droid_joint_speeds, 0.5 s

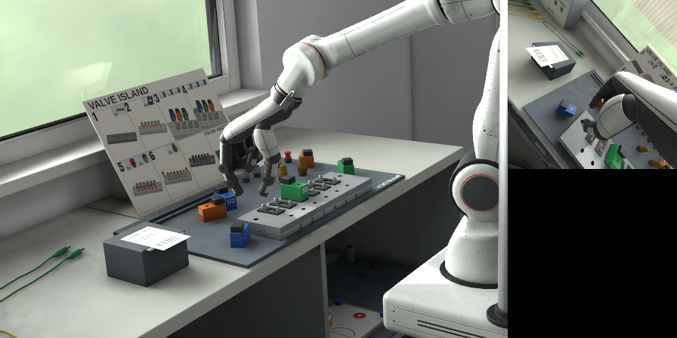R joints -16 -16 129 -6 35 -15, 500 154 112, 1 -1 -100, 94 34 1, 16, tips 22 41 175, 23 95 177, 9 61 105, -14 57 93, -31 55 84. Torso joints 403. Base. Camera -564 1422 656, 61 -74 -29, -78 -62 -8

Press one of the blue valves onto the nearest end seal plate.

[-0.17, 0.12, -0.02, 0.07, -0.11, -0.02, 0.84, -0.001, -0.007, 0.003, -0.002, 0.001, 0.002, 0.000, 0.000, 0.000, 0.000, 0.000, 0.000, 0.000, 0.000, 0.000, 0.000, 0.000, 0.000, 0.000]
